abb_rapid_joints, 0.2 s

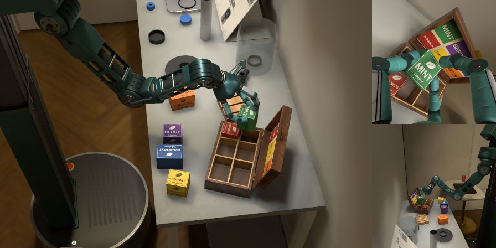R joints 26 30 101 32 -101 66, 616 -210 987, 63 -39 -67, -18 -91 37, 42, tips 0 -35 152, 16 9 148, -30 17 152. Torso joints 666. Base. Camera 234 -1182 2253, 11 60 -79, 98 -19 -1
MoveAbsJ [25.8,29.9,101.3,31.6,-100.9,66.5], vmax, fine, tool0;
g_MoveTo 42.4;
Set_thumb [0.0,-35.3,152.0];
Set_index [16.0,9.3,147.9];
Set_middle [-30.1,17.4,152.0];
Set_torso [666.1];
Set_base [0.0,0.0,0.0];

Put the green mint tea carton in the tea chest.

MoveAbsJ [28.1,32.5,92.6,35.1,-100.6,59.6], vmax, fine, tool0;
g_MoveTo 28.0;
Set_thumb [0.0,-24.9,149.3];
Set_index [16.0,9.1,148.0];
Set_middle [-16.9,9.4,147.4];
Set_base [-0.2,0.0,0.0];
